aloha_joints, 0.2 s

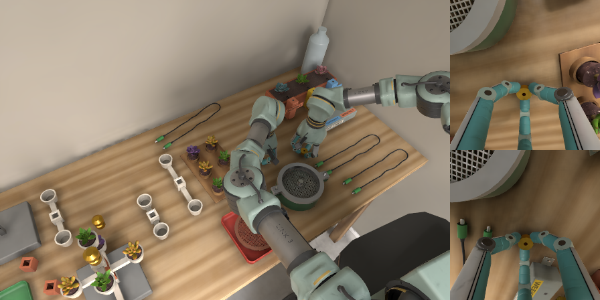R joints 94 13 -123 69 -94 73 -145, 587 -97 17, 0 0 -100, 100 -6 0, 19, tips 0 -16 146, 15 9 146, -16 8 146. L joints 75 10 -81 56 -138 105 128, 612 71 18, -1 0 -100, -42 91 0, 19, tips 0 16 146, 15 -9 146, -17 -10 146. Torso joints 368. Base. Camera 94 461 918, 54 -27 -80, -41 -91 3
[1.310, 0.172, -1.421, 0.984, -2.417, 1.830, 2.233, 0.13, 0.000, 0.016, 0.146, 0.015, -0.009, 0.146, -0.017, -0.010, 0.146, 1.640, 0.221, -2.148, 1.206, -1.636, 1.268, -2.538, 0.13, 0.000, -0.016, 0.146, 0.015, 0.009, 0.146, -0.016, 0.008, 0.146, 0.368, 0.000, 0.000, 0.000]

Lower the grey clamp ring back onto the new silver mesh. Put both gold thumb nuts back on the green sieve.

[1.332, 0.182, -1.423, 1.009, -2.411, 1.854, 2.235, 0.03, 0.000, 0.001, 0.138, -0.004, 0.003, 0.134, 0.003, 0.002, 0.134, 1.670, 0.228, -2.144, 1.226, -1.630, 1.288, -2.541, 0.03, 0.000, -0.001, 0.138, -0.005, -0.003, 0.134, 0.004, -0.002, 0.134, 0.368, 0.000, 0.000, 0.000]
